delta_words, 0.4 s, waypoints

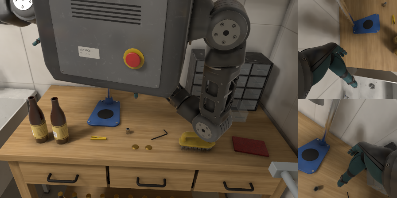R -25 521 913, 0 100 0, 4 0 100, 96, tips 15 -12 123, 21 106 124, 4 106 125, -13 107 122. L -462 393 1040, -54 82 -19, -66 -56 -50, 96, tips 15 12 123, 21 -106 124, 4 -106 125, -13 -107 122. Base. Camera 1620, 3 53 85, 100 -6 0

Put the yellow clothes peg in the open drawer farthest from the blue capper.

R right 0 tipaway 1t500500500i500500500r500500500 L right 0 tipaway 0 B501491535
